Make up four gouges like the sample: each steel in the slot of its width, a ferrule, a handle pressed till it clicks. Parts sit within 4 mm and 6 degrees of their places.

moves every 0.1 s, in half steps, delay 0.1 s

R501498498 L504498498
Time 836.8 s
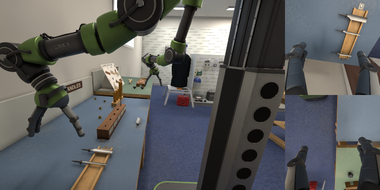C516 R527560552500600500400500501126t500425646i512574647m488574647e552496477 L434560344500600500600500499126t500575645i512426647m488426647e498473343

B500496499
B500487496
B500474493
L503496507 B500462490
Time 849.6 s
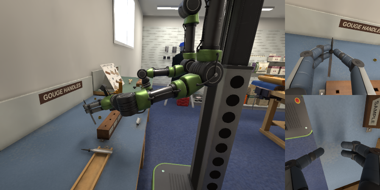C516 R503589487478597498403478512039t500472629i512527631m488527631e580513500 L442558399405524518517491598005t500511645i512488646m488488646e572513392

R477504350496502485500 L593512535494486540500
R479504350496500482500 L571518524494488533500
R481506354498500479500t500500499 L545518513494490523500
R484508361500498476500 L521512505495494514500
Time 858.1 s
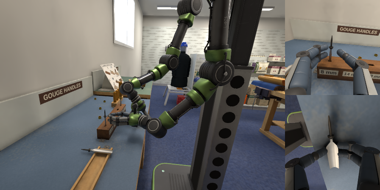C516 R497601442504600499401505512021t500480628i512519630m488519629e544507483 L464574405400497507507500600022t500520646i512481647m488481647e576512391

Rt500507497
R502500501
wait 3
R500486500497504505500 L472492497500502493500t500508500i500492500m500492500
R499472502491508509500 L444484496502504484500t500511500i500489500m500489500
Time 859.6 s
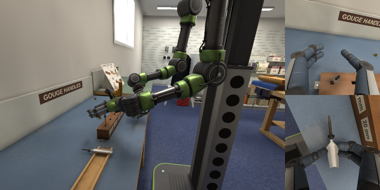C516 R490591442474593474409485539021t500481628i512519630m488519630e565513496 L442564401411542518516490598044t500531646i512470647m488470647e569513391

R474468509471528531500 L495488452494502449500
R474468509471526531500 L496492450492502450500
R474466509471526531500 L500496448492502450500
R474466509472526532500 L500496448490502451500
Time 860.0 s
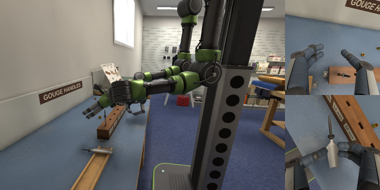C516 R484585443452580464421478557021t500481628i512519630m488519630e575513500 L442563392429568518514490598044t500531646i512470647m488470647e562513389

R476464510472528532500 L504496449489500450500
R477464511472528532500 L506496450488500452500
R476462513472528532500 L509494450486500451500
R478460514472528532500 L510492451488500452500
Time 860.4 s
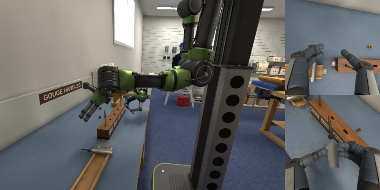C516 R480579445435566462434475571021t500481628i512519630m488519630e584513503 L443563384448584513513492599044t500531646i512470647m488470647e552513386

R476458513472528532500 L512492452486500451500
R475456514472530532500 L514492453486500451500
R477454515473530530500 L514490456487500453500
R478452516475530531500 L515490459487500456500
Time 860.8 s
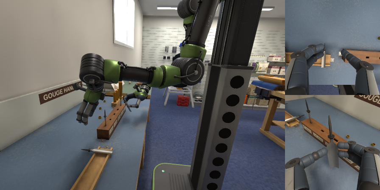C516 R475572447419547466451477584021t500481628i512519630m488519630e590512504 L445562376473596507511496599044t500531646i512470647m488470647e540511382

R477448518475530531500 L513490465490500463500
R476446520475532531500 L510490473491500471500
R475442521476532530500t500506498i500494498m500494498 L507492483494500481500
R473438525477534528500
